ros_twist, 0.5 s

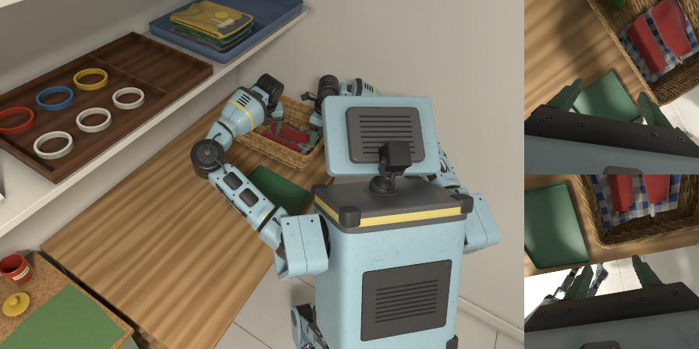R 524 47 999, -1 0 -100, 74 -67 0, 70. L 566 245 1014, 17 0 -99, -3 -100 0, 99. Base. Camera -399 488 1867, 65 -17 -74, -18 -98 7

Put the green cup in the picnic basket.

right_twist: {linear: {x: 0.000, y: 0.000, z: 0.000}, angular: {x: 0.00, y: 0.00, z: 0.00}}
right_gripper: {position: 0.070}
left_twist: {linear: {x: 0.000, y: 0.000, z: 0.000}, angular: {x: 0.00, y: 0.00, z: 0.00}}
left_gripper: {position: 0.099}
cmd_vel: {linear: {x: -0.197, y: 0.000}, angular: {z: 0.000}}
